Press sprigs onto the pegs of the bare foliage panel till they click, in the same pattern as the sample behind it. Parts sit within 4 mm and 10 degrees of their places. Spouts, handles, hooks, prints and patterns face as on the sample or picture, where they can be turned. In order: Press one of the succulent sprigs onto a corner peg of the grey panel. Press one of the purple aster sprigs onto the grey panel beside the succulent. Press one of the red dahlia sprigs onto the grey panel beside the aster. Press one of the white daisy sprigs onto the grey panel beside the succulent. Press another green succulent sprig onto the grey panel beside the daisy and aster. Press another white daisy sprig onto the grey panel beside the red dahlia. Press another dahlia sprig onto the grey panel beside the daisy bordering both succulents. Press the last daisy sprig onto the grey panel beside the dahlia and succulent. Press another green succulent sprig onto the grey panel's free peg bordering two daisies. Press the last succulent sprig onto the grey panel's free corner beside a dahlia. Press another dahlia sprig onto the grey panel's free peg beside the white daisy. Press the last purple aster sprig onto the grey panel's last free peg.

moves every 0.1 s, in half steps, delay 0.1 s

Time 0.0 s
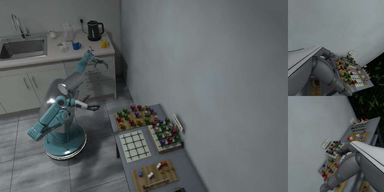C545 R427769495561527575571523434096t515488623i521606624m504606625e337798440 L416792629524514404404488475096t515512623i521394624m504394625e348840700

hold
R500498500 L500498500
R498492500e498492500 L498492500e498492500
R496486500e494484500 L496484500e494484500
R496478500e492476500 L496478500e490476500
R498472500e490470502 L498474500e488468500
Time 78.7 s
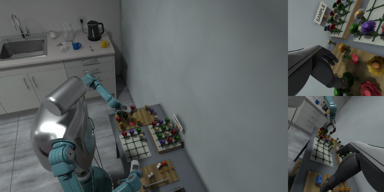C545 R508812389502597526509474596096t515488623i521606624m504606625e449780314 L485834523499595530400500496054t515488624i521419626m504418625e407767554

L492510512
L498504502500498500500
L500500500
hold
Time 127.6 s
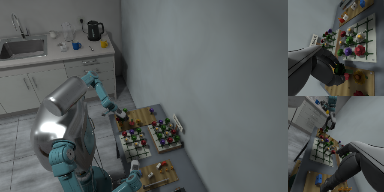C545 R508812389502597525509474596096t515488623i521606624m504606625e449780314 L481823493511596527408500538036t515479624i521428625m504428625e416772551

L530500401500516500500
L530500399500516500500
L530500401498514498500
L530502401498514498500e563538426
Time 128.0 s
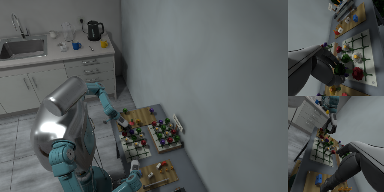C545 R508812389502597525509474596096t515488623i521606624m504606625e449780314 L487823472514596526413500549036t515479624i521428625m504428625e430786535

L530514405500514500500
L527530413500512500500
L520548435500508500500
L511560460
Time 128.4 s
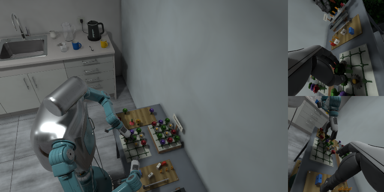C545 R508812389502597525509474596096t515488623i521606624m504606625e449780314 L494827452517596524418500557036t515479624i521428625m504428625e439793520

L505554482498502500500
L502540494
L500522498
hold
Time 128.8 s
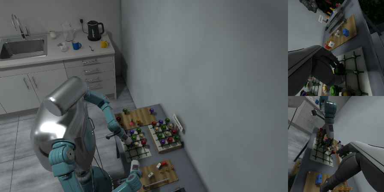C545 R508812389502597526509474596096t515488623i521606624m504606625e449780314 L495838448517596524418500558037t515480624i522427625m504428625e437795518

hold
hold
hold
L500500502502500498500t501496500
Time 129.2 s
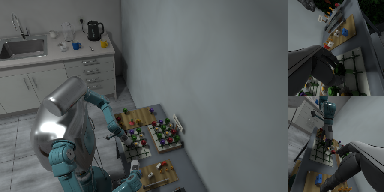C545 R508812389502597526509474596096t515488623i521606624m504606625e449780314 L495838448517596523418500558038t514480624i522427625m504427625e437795518

L498502500504500490500
L494506500507500484500
L494508498
L498510500
